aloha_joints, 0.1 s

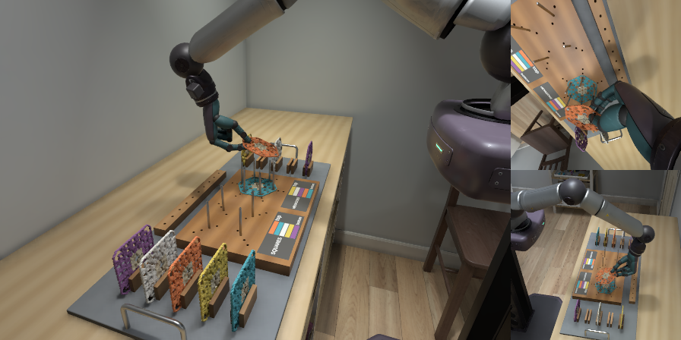R joints 14 66 21 60 -33 80 -14, 549 -93 152, -78 -41 -47, 45 17 -88, 0, tips 15 38 124, 23 53 125, 6 53 125, -10 43 56, -22 42 51. Torso joints 806. Base. Camera 277 588 421, 30 -85 -43, -94 -34 0
[0.247, 1.160, 0.364, 1.044, -0.579, 1.397, -0.252, 0.00, 0.015, 0.038, 0.124, 0.023, 0.053, 0.125, 0.006, 0.053, 0.125, -0.010, 0.043, 0.056, -0.022, 0.042, 0.051, 0.806, 0.000, 0.000, 0.000]

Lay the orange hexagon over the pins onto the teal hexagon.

[0.141, 1.301, 0.335, 0.857, -0.594, 1.601, -0.296, 0.00, 0.017, 0.053, 0.118, 0.022, 0.046, 0.122, 0.005, 0.044, 0.121, -0.010, 0.043, 0.056, -0.021, 0.041, 0.052, 0.806, 0.000, 0.000, 0.000]
